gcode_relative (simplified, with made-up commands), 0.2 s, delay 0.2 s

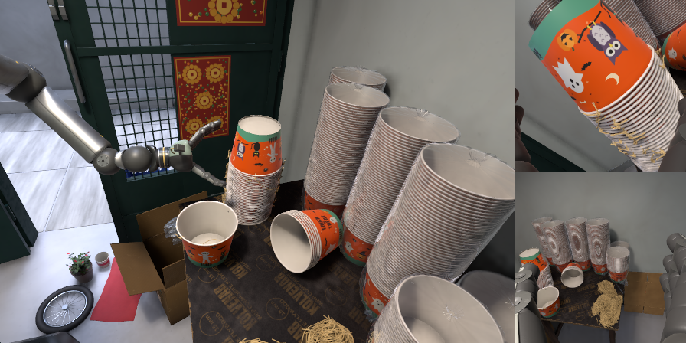R 464 -12 644, 56 82 -7, 83 -56 0, 126, tips 0 -75 145, 23 74 147, 0 74 147, -23 74 147. L 326 704 240, 75 67 1, 47 -52 -71, 126, tips 0 89 136, 23 -88 138, 0 -88 138, -23 -88 138. Camera 738 102 716, -35 73 -59, 87 48 8

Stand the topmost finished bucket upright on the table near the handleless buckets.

T1 G91 G1 X0.1 Y0.2 Z0.0
T2 G91 G1 X-5.3 Y-3.9 Z12.0 A13.9 B11.7 C1.8 S126.1
